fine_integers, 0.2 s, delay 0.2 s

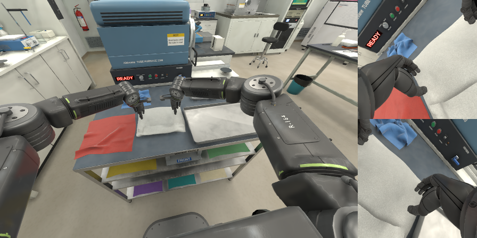R 642 -88 49, -17 0 -99, 99 1 -17, 40, tips 12 14 104, 18 66 105, 3 66 105, -10 66 103, -23 68 92. L 642 95 47, -17 1 -99, -98 3 17, 39, tips 12 -14 104, 18 -65 105, 3 -65 106, -11 -66 102, -23 -67 92. Base. Camera 134 -15 512, 68 -13 -72, -19 -98 0
64223,-8824,4873,-21251,-21411,1796,3953,1222,1359,10427,1780,6563,10509,301,6580,10521,-1046,6608,10250,-2347,6784,9207,64196,9499,4740,20975,-21696,-1884,3885,1238,-1379,10424,1771,-6511,10529,310,-6536,10563,-1084,-6570,10233,-2280,-6743,9201,0,0,0

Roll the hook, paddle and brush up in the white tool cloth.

69132,-9059,3825,-21800,-21908,813,4560,1222,1059,10427,1782,6886,10509,299,6905,10521,-1046,6879,10249,-2351,7125,9207,69509,9259,3741,21446,-22216,-793,4515,1236,-1026,10424,1772,-6768,10529,309,-6794,10464,-1085,-6824,10232,-2278,-7082,9202,-2,-20,-1
